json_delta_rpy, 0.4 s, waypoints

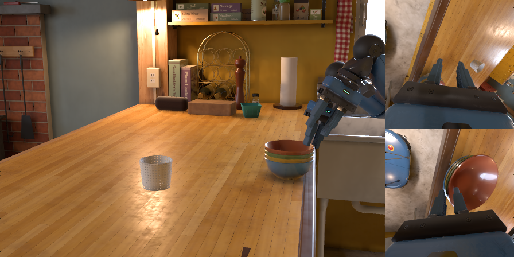R 439 87 1032, 31 14 -94, 82 47 34, 21. L 425 327 1132, 50 15 -85, 81 28 52, 36. Camera 443 1503 1368, 25 -95 -21, -97 -25 -1

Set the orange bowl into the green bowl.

{"right": {"position": {"x": -1.1, "y": -0.5, "z": 3.6}, "grip": 0.38}, "left": {"position": {"x": 0.1, "y": -0.1, "z": 0.0}}}
